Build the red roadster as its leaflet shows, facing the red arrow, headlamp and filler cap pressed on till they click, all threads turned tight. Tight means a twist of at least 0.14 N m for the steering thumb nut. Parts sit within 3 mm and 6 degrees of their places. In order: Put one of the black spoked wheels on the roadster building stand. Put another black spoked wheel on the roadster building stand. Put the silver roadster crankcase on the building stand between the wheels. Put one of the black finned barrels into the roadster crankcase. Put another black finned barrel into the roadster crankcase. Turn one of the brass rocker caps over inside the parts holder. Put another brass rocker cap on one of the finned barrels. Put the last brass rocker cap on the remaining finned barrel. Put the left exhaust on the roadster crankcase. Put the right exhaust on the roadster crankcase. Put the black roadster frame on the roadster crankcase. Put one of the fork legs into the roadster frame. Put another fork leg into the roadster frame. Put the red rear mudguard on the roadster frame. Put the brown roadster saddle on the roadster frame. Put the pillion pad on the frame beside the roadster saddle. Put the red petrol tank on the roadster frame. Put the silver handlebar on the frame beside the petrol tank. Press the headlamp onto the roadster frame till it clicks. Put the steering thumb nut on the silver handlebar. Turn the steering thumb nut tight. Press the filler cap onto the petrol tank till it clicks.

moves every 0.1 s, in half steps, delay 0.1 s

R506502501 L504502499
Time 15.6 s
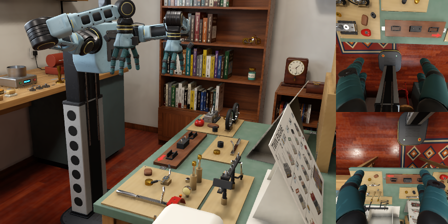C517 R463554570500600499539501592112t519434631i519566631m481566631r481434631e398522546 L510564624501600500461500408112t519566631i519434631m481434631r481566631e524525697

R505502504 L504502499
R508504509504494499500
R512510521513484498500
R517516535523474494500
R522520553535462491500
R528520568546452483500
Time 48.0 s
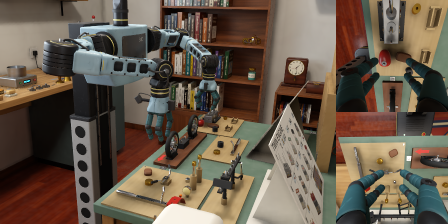C517 R498600514500600500541500591032t519476631i519524631m481524631r481476631e431532487 L556614657499600500591501459056t519536631i519464631m481464631r481535631e522538721

L553522619
L544520599
L532528568501500497500
L520532540
L511528519
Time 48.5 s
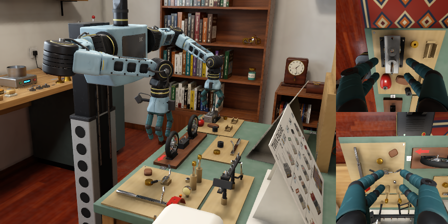C517 R498600514500600500541500591032t519476631i519524631m481524631r481476631e431532487 L564618677499600500591500459056t519536631i519464631m481464631r481535631e513536726

hold
hold
hold
hold
L503524501
L503542501
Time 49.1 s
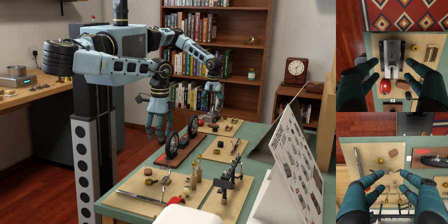C517 R498600514500600500541500591032t519476631i519524631m481524631r481476631e431532487 L565620678500600500591500459056t519536631i519464631m481464631r481535631e513536726

L503558501
L504562499
L504556502
L503544501
L502528503
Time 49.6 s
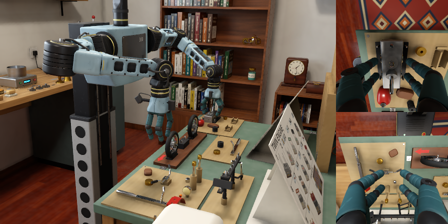C517 R498600514500600500541500591032t519476631i519524631m481524631r481476631e431532487 L565630678500600500591500459056t519536631i519464631m481464631r481535631e517538724

L503516501
hold
hold
hold
Lt500494500i500506500m500506500r500494500
Lt500488500i500512500m500512500r500488500
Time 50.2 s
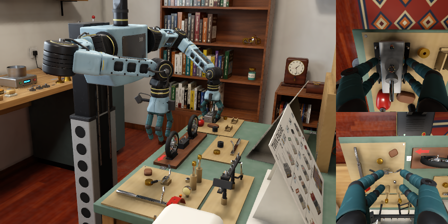C517 R498600514500600500541500591032t519476631i519524631m481524631r481476631e431532487 L565632678500600500591500459056t519536631i519464631m481464631r481535631e518538723

Lt500488500i500512500m500512500r500488500
Lt500489500i500511500m500511500r500489500
Lt500493498i500512497m500511497r500489497
Lt500483494i500529489m500528490r500472490
Lt500473487i500543477m500542478r500459478
Lt500472488i500543477m500542478r500458478
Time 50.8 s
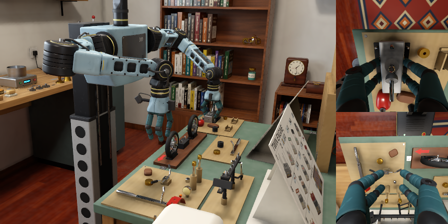C517 R498600514500600500541500591032t519476631i519524631m481524631r481476631e431532487 L565632678500600500591500459037t519526630i519473631m481473631r481527631e518538723

L504500502
L503484501
L501464497
L495444486t500473489
L490432471
L480420446
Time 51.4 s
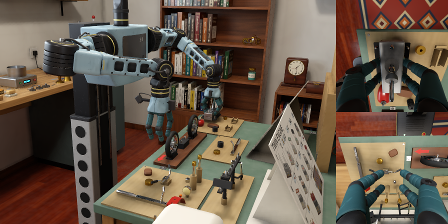C517 R498600515500600500541500591032t519476631i519524631m481524631r481476631e431532487 L564628678500600500591500459037t519526630i519473631m481473631r481526631e516537724

L471416423
L463412404499500503500
L457416396
L453422389
L450430381e572506460
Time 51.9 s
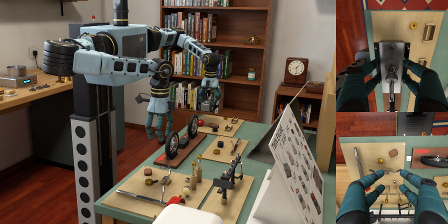C517 R498600514500600500541500591032t519476631i519524631m481524631r481476631e431532487 L557610661500600500591500459037t519526630i519473631m481473631r481526631e516536724

L447444377e590504443
L446454372e600502424
L445470370e609500408
L444480369e611504387
L443490367e610502371
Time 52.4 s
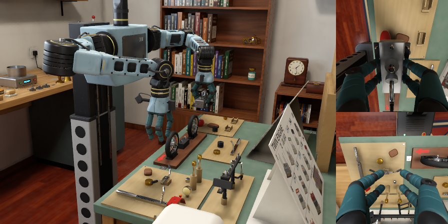C517 R498600514500600500541500591032t519476631i519524631m481524631r481476631e431532487 L548601639500600500591500459037t519526630i519473631m481473631r481526631e530537715

L441496366e603506356
L441498366e591508340
L441500366e577508330
L441500366e561510324
L441502366e544508317
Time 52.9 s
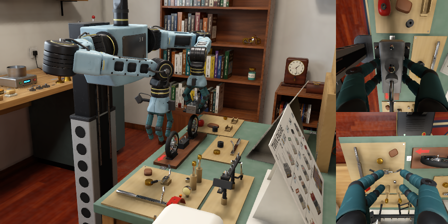C517 R498600514500600500541500591032t519476631i519524631m481524631r481476631e431532487 L535600610500600501591501459037t519526630i519473631m481473631r481526631e548539691

L441508368e527512321
L443518374e512514331
L452538392e498522349
L463558414
L476574444
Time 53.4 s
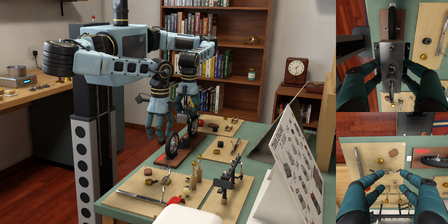C517 R498600514500600500541500591032t519476631i519524631m481524631r481476631e431532487 L524603586499600501591501459037t519526630i519473631m481473631r481526631e554541661

L487580470
L495576489
L501566497
L503546501
hold
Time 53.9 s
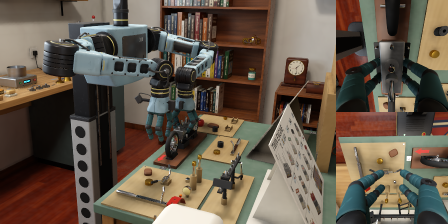C517 R498600514500600500541500591032t519476631i519524631m481524631r481476631e431532487 L522618580499600500591501459037t519526630i519473631m481473631r481526631e552548653

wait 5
L502498503
hold
hold
hold
hold
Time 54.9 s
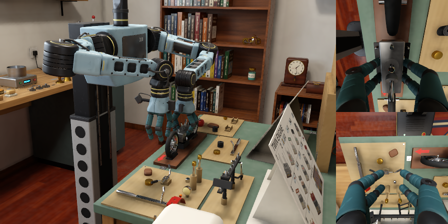C517 R498600514500600500541500591032t519476631i519524631m481524631r481476631e431532487 L522620580499600500591501459037t519526630i519473631m481473631r481526631e552550653

L504502502
L504506502
L504510502
L504518502
L501522502
L501522502
L501516502499500498500
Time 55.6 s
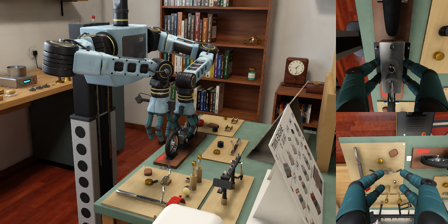C517 R498600514500600500541500591032t519476631i519524631m481524631r481476631e431532487 L522622580499600500591501459037t519526630i519473631m481473631r481526631e552551652

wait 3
Lt500474490r500459477
hold
hold
L504504502t500486496i500524492m500523492r500477492
R505500504 L504504502500502500500t500500499i500501500m500501500r500500501
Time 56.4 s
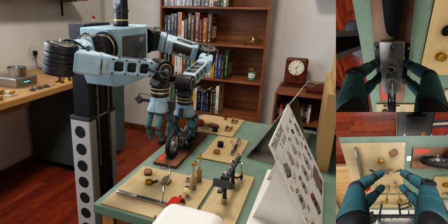C517 R498600514500600500541500591032t519476631i519524631m481524631r481476631e431532487 L522624580500600500591500459037t519526630i519473631m481473631r481526631e551552652

R511496509 Lt500502500i500498500m500498500r500502500
R522494521 L504502502500500500500t500504500i500496500m500496500r500504500
R543502541499500498500 Lt500509501i500491500m500491500r500509500
R564514561498500497500e565484499 L504500502t500510501i500490500m500491500r500510500
R583524579497500492500 L504486502t500506501i500494500m500494500r500507500
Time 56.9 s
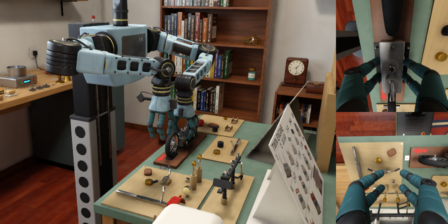C517 R500599517500600500541500591032t519476631i519524631m481524631r481476631e435531486 L522624580500600500591500459047t519531630i519468631m481469631r481531631e551552652

R595530592497500492500 L502468503r500502500
R600534599496500491500 L503452505
R602536602498500489500 L508444509
R603536604498500489500e616508544 L523442526497500502500
R605536603498498489500e608508552 L540442548495500503500
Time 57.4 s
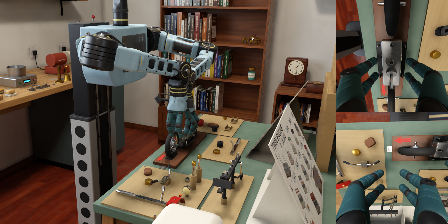C517 R517604533504600497542501591032t519476631i519524631m481524631r481476631e460529491 L522618581500600499591499459059t519537631i519462631m481463631r481537631e552549653

R605536603498498489500 L558440570493500505500
R605536603498498489500 L572438587492500506500
R605536603498500489500 L581442597492500506500
R605536603498500489500 L588452602489500505500e482466622
R602536602498500489500 L591476607489500505500
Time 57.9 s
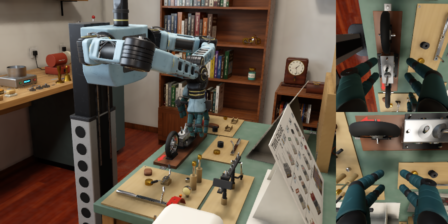C517 R535610551509599495541501591032t519476631i519524631m481524631r481476631e485532505 L531607591498600495591500459059t519537631i519462631m481463631r481537631e553543673

R604536601498500489500 L592498609489500505500
R604536601498500489500 L591528607490500507500
R602534599498500489500e551532603 L589550604489500505500
R590534589496500491500 L584566600489500505500
R576532572 L577574595491500504500
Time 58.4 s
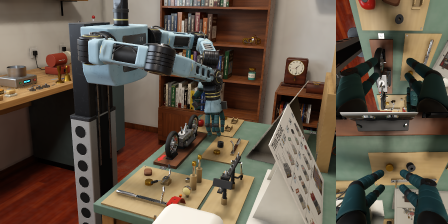C517 R554617571514599493541501591032t519476631i519524631m481524631r481476631e500539527 L548604611494599487591500459059t519537631i519462631m481463631r481537631e544541698

R552534547497500492500 L563576578492500503500
R533536526 L547576558
R517530510 L529570536
L518562519
L508544509
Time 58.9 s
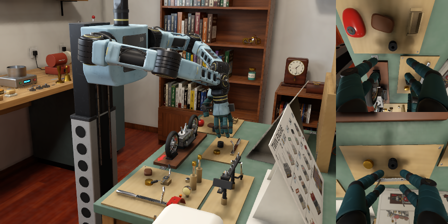C517 R566623582518598491541501591032t519476631i519524631m481524631r481476631e504545541 L561619627491598481591500459059t519537631i519462631m481463631r481537631e538543707

hold
L502512503
hold
hold
hold
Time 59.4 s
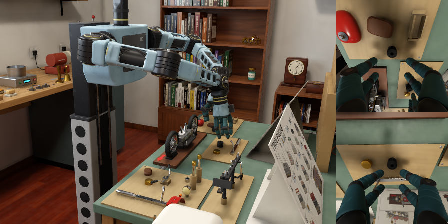C517 R566624582519598491541500591032t519476631i519524631m481524631r481476631e504545541 L561624628492598481591500459059t519537631i519462631m481463631r481537631e538545706

R504518502
R505532504
R505544504
R505546504
R504542502
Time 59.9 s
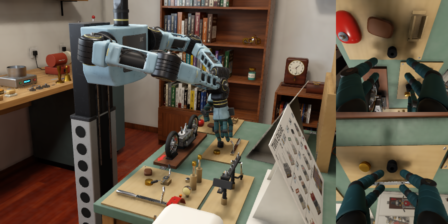C517 R566627583519598491541500591032t519476631i519524631m481524631r481476631e504547543 L561624628492598481591500459059t519537631i519462631m481463631r481537631e538545706

R504534502
hold
R504514502
hold
hold
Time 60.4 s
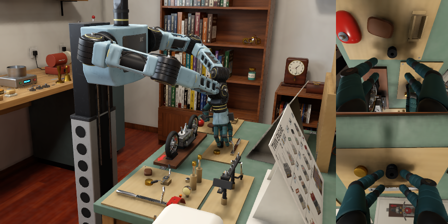C517 R566633583519598491541500591032t519476631i519524631m481524631r481476631e503550544 L561624628492598481591500459059t519537631i519462631m481463631r481537631e538545706

hold
R506504501500498500500t500505500i500494500m500494500r500506500
hold
R504504502501500502500t500505500
R504504502501502502500t500505500i500494500m500494500r500505500
Rt500503499i500495498m500496498r500504498
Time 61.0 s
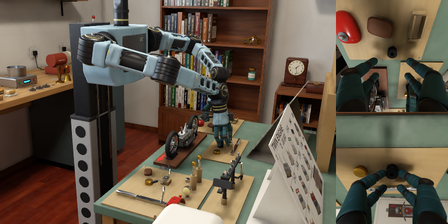C517 R566633583519598491541500591023t519481631i519520632m481519631r481481631e503551544 L561624628492598481591500459059t519537631i519462631m481463631r481537631e538545706

R503500501500500500500t500505498i500490496m500492497r500508497
R497486499501496497500t500508496i500486494m500489495r500511495
R488468496502490496500t500508497i500487495e492462440
R464454491506480491500t500509497i500487495r500507497e483448405
R440448483509468489500m500497499r500504499e470440380
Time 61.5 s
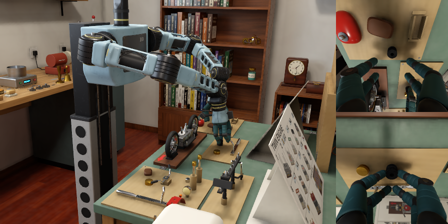C517 R565630583521598493539499592020t519482630i519518631m481507627r481492627e503549542 L561624628492598481591500459059t519537631i519462631m481463631r481537631e538545706

R421446477511460485500r500502500
R411446476511454485500
R408446476513454484500
R406446477513452484500
R406446477514452485500
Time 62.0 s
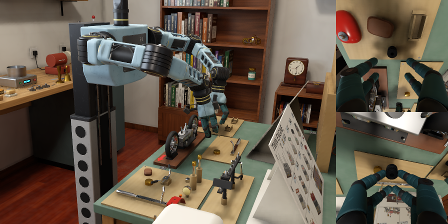C517 R550618578532595507512489599020t519482630i519518631m481507627r481493627e496538520 L561624628492598481591500459059t519537631i519462631m481463631r481537631e538545706

R406448477517452486500
R405448475518452488500e385466397
R405450475519454489500
R412454478518456490500
R423462483515460490500
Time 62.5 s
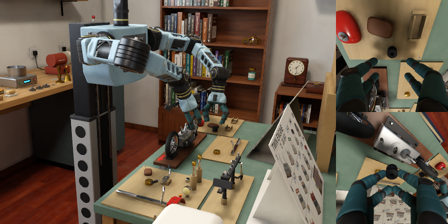C517 R531607573536589528479478595020t519482630i519518631m481507627r481493627e479531500 L561624628492598481591500459059t519537631i519462631m481463631r481537631e538545706

R447486493512470492500
R471506503507480495500
R488516508
hold
hold
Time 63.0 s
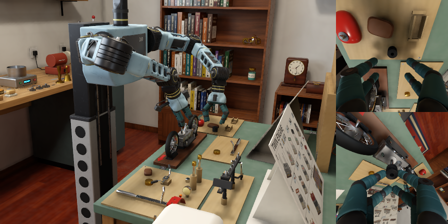C517 R522605572534585540462474589020t519482630i519518631m481507627r481493627e467531493 L561624628492598481591500459059t519537631i519462631m481463631r481537631e538545706

R501506502
hold
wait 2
R503506501
R502510503
R503516505
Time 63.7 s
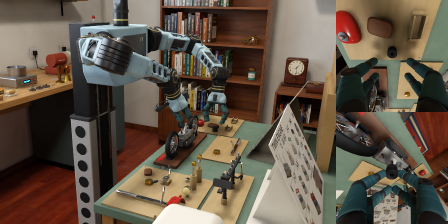C517 R522606572534585540462474589020t519482630i519518631m481507627r481493627e467531493 L561624628492598481591500459059t519537631i519462631m481463631r481537631e538545706

R504522509
R507526510502500499500
R508528512
R506530513
R506532513
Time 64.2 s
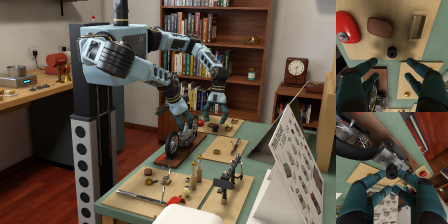C517 R522609574534585540462473589020t519482630i519518631m481507627r481493627e468534494 L561624628492598481591500459059t519537631i519462631m481463631r481537631e538545706

R508530512
R507526510
R506518508
R503512505
hold
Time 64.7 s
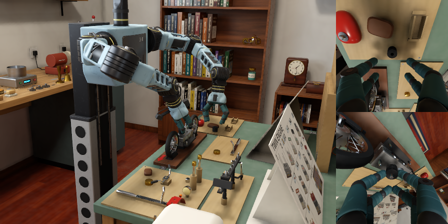C517 R523614575534585540462473589020t519482630i519518631m481507627r481493627e471537495 L561624628492598481591500459059t519537631i519462631m481463631r481537631e538545706

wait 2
R504504502499502503500t500504499i500493498m500499500r500501500
Rt500499500i500501500m500501500r500501500
Rt500498500i500502500m500502500r500498500
R503502501500500500500t500496500i500504500m500504500r500496500
R499488496t500494500i500506500m500510501r500489501
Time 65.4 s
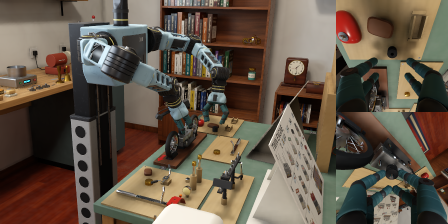C517 R523614576534585540463473589023t519481631i519519631m481508627r481493628e471537495 L561624628492598481591500459059t519537631i519462631m481463631r481537631e538545706

R496470488m500512502r500487502
R494456480t500498500i500503500m500511503r500488503e449464475
R488452472m500508502r500492502e437460473
R479458456496508505500m500505502r500495502e426460471 Le509494492
R468464439492516513500r500497501e414468470
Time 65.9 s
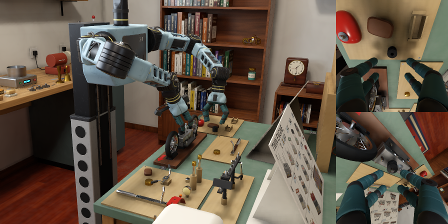C517 R522608573534585540463473589033t519475631i519525631m481521630r481479630e467533493 L561624628492598481591500459059t519537631i519462631m481463631r481537631e538545706

R457472416488526521500m500502501e396476469
R446480397484532526500e380486471
R438488385482536527500m500501500r500499500e365496474
R434496380482538530500e367510483
R436506382482538530500e368528489
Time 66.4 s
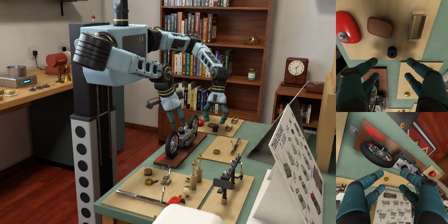C517 R513602555530591528481477595033t519476631i519525631m481524631r481476631e450528488 L561624628492598481591500459059t519537631i519462631m481463631r481537631e538544706

R437518381483538531500
R438532382485538535500
R439542384488538535500
R442554387488538535500
R442562387488540535500
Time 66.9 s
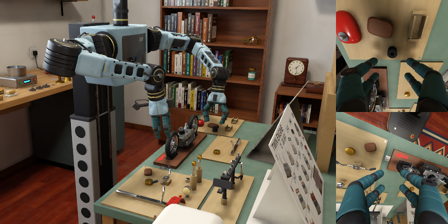C517 R500605531516598513509485598033t519476631i519525631m481524631r481476631e431532487 L561624628492598481591500459059t519537631i519462631m481463631r481537631e538544706

R443566389489538534500
R445568395491538533500
R454568412492530527500
R466570436493524522500
R480568460
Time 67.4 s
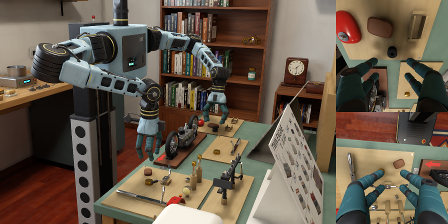C517 R488617510498600506535495593033t519476631i519525631m481524631r481476631e423536488 L561624628492598481591500459059t519537631i519462631m481463631r481537631e538544706

R491562480
R497542492
R501524497
R503510501498500501500
hold
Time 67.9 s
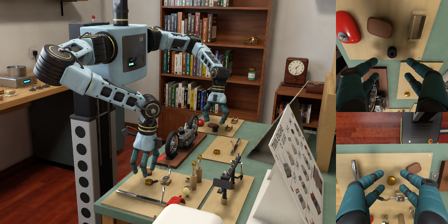C517 R485627505492600504541499591033t519476631i519525631m481524631r481476631e426537487 L561624628492598481591500459059t519537631i519462631m481463631r481537631e538544706

hold
hold
L503508501t500494500i500506500m500506500r500494500
L503510501t500488500i500512500m500512500r500488500
R501502502 L503514501t500488500i500512500m500512500r500488500
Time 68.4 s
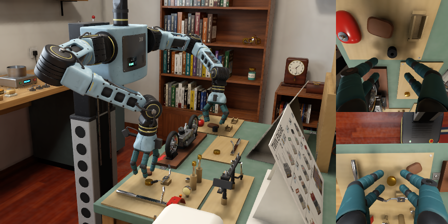C517 R485628505492600504541500591033t519476631i519525631m481524631r481476631e426537487 L561624628492598481591500459054t519535631i519465631m481465631r481535631e538544706

L504514499t500498499i500503499m500503499r500497499
L504516499t500498499i500504499m500504499r500496499
L503516501498500501500t500498499i500503499r500497499
L504516502t500496500i500504500m500503500r500496500
L504516502i500503500r500497500
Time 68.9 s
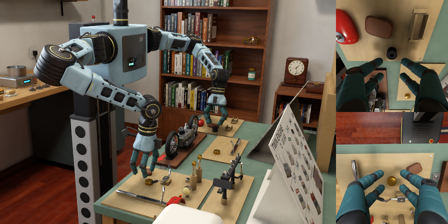C517 R485628505492600504541500591033t519476631i519525631m481524631r481476631e426537487 L561626628492598481591500459037t519527631i519473631m481474630r481526631e539545705

L504524502499500503500
L503534501i500502500m500502500r500498500
L503536501i500500501m500501500r500501500
L503534501
Li500499500
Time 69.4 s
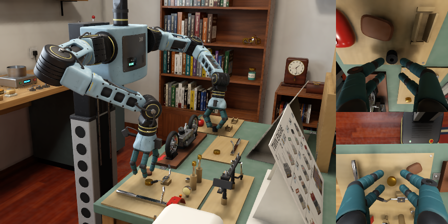C517 R485628505492600504541500591033t519476631i519525631m481524631r481476631e426537487 L562631628491598481591501459031t519524631i519476631m481476630r481523631e539546704

Lm500500501
hold
hold
L503504501500498500500t500496500i500505500m500505500r500496500
hold
L503504501500500500500t500496500m500506500r500496500
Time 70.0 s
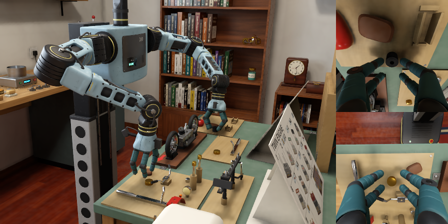C517 R485628505492600504541500591033t519476631i519525631m481524631r481476631e426537487 L561633628491598481591501459031t519523631i519476631m481477631r481524631e539547704

L504504502500502500500t500496500i500505500m500505500r500496500
Lt500496500i500505500m500505500r500496500
L503500501t500501500i500500499r500496500
L503486501t500499500i500503499m500502499r500499500
L501468497t500496498i500508497m500506497r500495498
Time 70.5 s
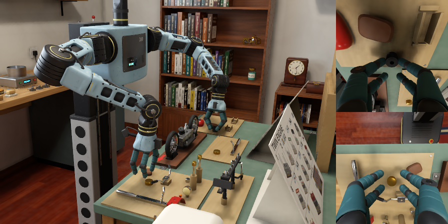C517 R485628505492600504541500591033t519476631i519525631m481524631r481476631e426537487 L562633628491598481591500459022t519519631i519481632m481484631r481518631e539547704

L494450492497500502500t500492498i500513496m500510496r500491497
L486440483494500502500t500491497i500513496m500511496r500489496
L470430467489500505500
L457422452484500509500t500491497i500513495
L445416438481500511500
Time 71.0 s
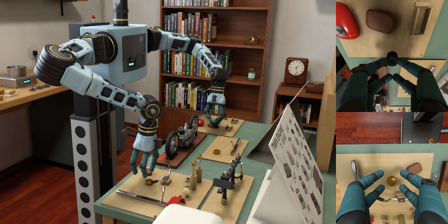C517 R485628505492600504541500591033t519476631i519525631m481524631r481476631e426537487 L560624626491597479591500459019t519518631i519483631m481494627r481509628e538544706

L437414429477500513500
L432418423476500511500
L427424419475500513500
L422438415475500513500
L419450410476500511500e536498451
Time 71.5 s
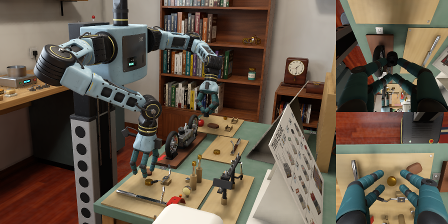C517 R485628505492600504541500591033t519476631i519525631m481524631r481476631e426537487 L547606611485592465591500459019t519518630i519483631m481495627r481508628e538542706

L416466407477500513500
L418480409479500512500
L428502421481502511500
L443520435484502509500
R504502502 L463536453489500505500
